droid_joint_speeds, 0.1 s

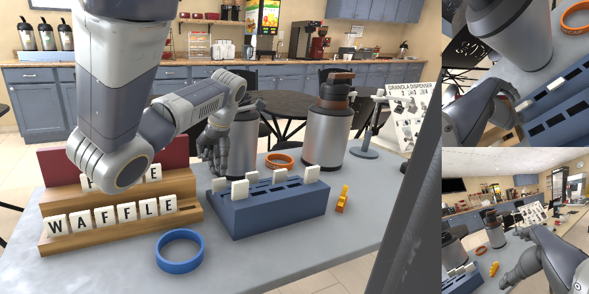R joints 29 -22 46 125 87 -87 -16, 298 -305 1049, 52 62 -58, 85 -45 28, 96, tips 15 -12 123, 21 106 124, 4 106 125, -13 107 122, -28 104 102. L joints 41 28 -66 86 9 -90 55, 472 200 844, -29 -12 -95, -81 -51 31, 30, tips 15 -25 124, 24 -70 126, 7 -69 125, -10 -40 66, -21 -39 60. Torso joints 665. Base. Camera -141 107 1173, 91 14 -39, 16 -99 2

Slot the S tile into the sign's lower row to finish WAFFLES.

[0.00, 0.00, 0.00, 0.00, 0.00, 0.00, 0.00, 0.00, 0.000, 0.000, 0.000, 0.000, 0.000, 0.000, 0.000, 0.000, 0.000, 0.000, 0.000, 0.000, 0.000, 0.000, 0.000, 0.01, -0.11, -0.04, -0.20, -0.10, 0.25, 0.00, 0.74, 0.000, -0.039, 0.000, -0.010, 0.051, 0.000, 0.000, 0.038, -0.007, 0.000, 0.000, 0.000, 0.000, 0.000, 0.000, -0.001, 0.000, 0.000, 0.00]
